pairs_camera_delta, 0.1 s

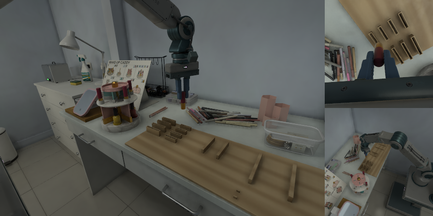R 77 -48 595, 8 92 38, -93 20 -30, 17. Base. Camera 349, -7 -92 -37

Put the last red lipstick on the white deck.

position x=-44 y=-33 z=+12 rotation rx=+0.8 ry=+16.1 rz=+6.9 grip=-16 | base forward=+0 left=+0 turn_left=+0.0
